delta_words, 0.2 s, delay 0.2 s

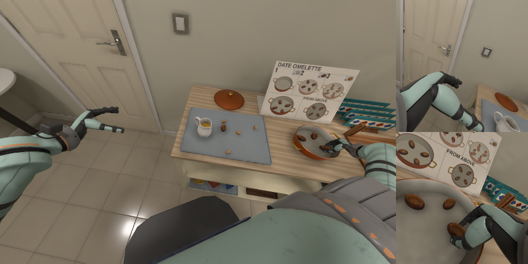R 688 588 332, -26 95 17, 54 0 84, 13, tips 13 21 104, 12 55 105, 6 38 52. L -241 320 272, 79 45 42, 48 -3 -87, 81, tips 13 10 103, 18 -89 104, 3 -89 105. Base. Camera 607, 3 81 58, 100 -3 0

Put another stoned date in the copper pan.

R right 0 open 5t500496500i500505500m500500500 L right 0 tipaway 0 B500500500
